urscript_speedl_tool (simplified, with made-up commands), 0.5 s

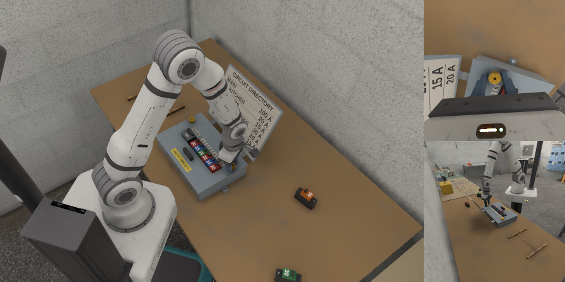R 48 1085 733, 0 100 0, -53 0 -85, 34. Base. Camera 2019, -2 79 61, 100 2 0

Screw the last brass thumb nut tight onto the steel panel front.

speedl(in_tool([0.000, 0.000, 0.000, -0.01, 0.00, -2.26]), a=5)
rq_move(176)
set_base([0.000, 0.000, 0.000])
